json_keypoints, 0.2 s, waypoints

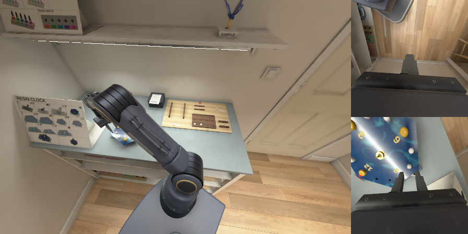R 591 -182 91, 1 0 -100, 5 100 0, 27. L 172 380 251, 1 0 -100, -48 88 0, 0. Base. Head -54 49. Camera 19 -63 686, 39 -53 -75, -81 -59 0
{"right": {"points": [589.9, -181.5, 211.2, 589.4, -205.4, 91.3, 591.7, -158.4, 91.1]}, "left": {"points": [170.9, 380.6, 371.3, 166.8, 389.1, 251.3, 176.4, 371.6, 251.4]}, "base": [0.0, 0.0, 0.000], "head": [-0.937, 0.847]}

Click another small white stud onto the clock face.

{"right": {"points": [588.2, -180.8, 206.4, 587.5, -204.7, 86.5, 589.9, -157.8, 86.4]}, "left": {"points": [170.4, 380.3, 371.4, 166.5, 389.0, 251.3, 176.1, 371.4, 251.4]}, "head": [-0.935, 0.847]}
